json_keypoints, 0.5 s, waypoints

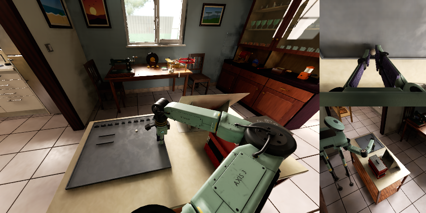R 646 -71 32, 0 0 -100, 100 6 0, 13. Base. Camera 243 -11 571, 81 -11 -58, -13 -99 0
{"arm": {"points": [645.7, -70.8, 152.3, 629.2, -72.0, 32.3, 662.3, -70.0, 32.3]}, "base": [0.0, 0.0, 0.000]}

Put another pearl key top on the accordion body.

{"arm": {"points": [644.1, -90.1, 195.5, 630.0, -91.2, 75.5, 658.5, -89.4, 75.5]}, "base": [0.0, -0.1, 0.000]}
